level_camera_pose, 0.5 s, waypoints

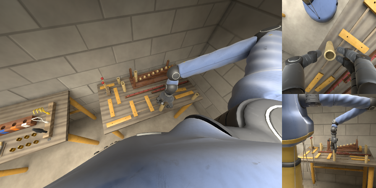R 201 777 366, 0 100 0, -77 0 64, 45, tips 0 -35 176, 15 33 178, -15 33 178. Base. Head -16 58. Camera 920, 0 85 52, 100 0 0
R550694342500600500423500564045t500500500i500500500m500500500 B500500500 E500500

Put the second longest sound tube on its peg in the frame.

R550694342500600500423500564033t500507500i500494500m500492500
